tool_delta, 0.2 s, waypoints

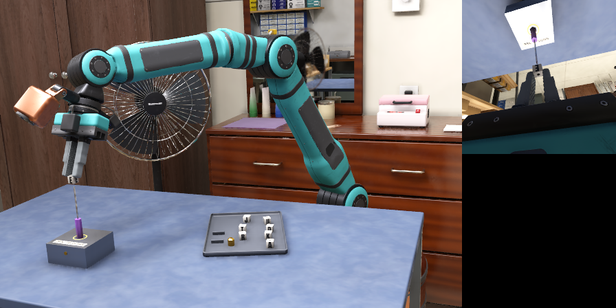R -346 277 1112, -17 90 -40, 92 0 -39, 15. Base. Camera 470, -1 22 97, 100 5 0

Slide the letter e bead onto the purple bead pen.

R502499505500500499485 B500500500
